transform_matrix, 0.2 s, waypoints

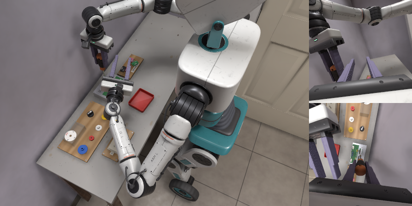R 526 83 987, 5 1 -100, 100 4 5, 33. L 430 46 1019, 37 -93 5, -91 -37 -20, 46. Base. Camera -59 656 1887, 25 -47 -85, -88 -47 -1
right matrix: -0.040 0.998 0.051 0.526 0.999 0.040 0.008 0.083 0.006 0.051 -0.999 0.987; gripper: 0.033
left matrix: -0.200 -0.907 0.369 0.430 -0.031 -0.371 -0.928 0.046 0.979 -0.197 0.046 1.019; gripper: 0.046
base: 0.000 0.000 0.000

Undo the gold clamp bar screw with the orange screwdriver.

right matrix: 0.030 0.998 0.052 0.526 1.000 -0.030 0.004 0.083 0.006 0.051 -0.999 0.989; gripper: 0.000
left matrix: -0.201 -0.908 0.369 0.430 -0.030 -0.371 -0.928 0.046 0.979 -0.197 0.047 1.018
